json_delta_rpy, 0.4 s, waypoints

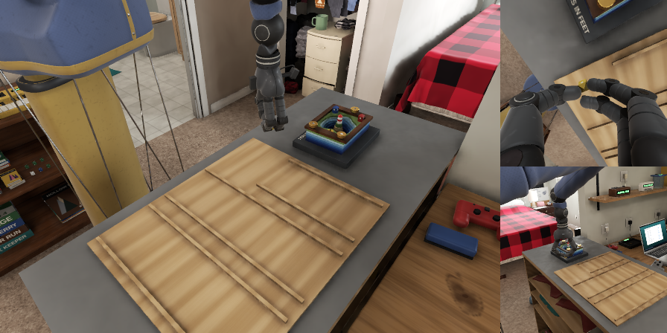R 655 -7 955, 0 1 -100, 69 -73 0, 3, tips 0 -16 159, 15 14 161, -15 5 157. Camera 953 -728 1438, -35 69 -63, 91 42 -4

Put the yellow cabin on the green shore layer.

{"arm": {"position": {"x": 94.8, "y": 47.7, "z": 24.4}, "rotation": {"roll": -0.9, "pitch": -0.8, "yaw": 4.3}, "grip": 0.00, "thumb": {"thumb_x": 0.0, "thumb_y": 6.5, "thumb_z": -3.9}, "index": {"index_x": 0.0, "index_y": -8.3, "index_z": -4.2}, "middle": {"middle_x": 0.0, "middle_y": -0.1, "middle_z": 0.0}}}
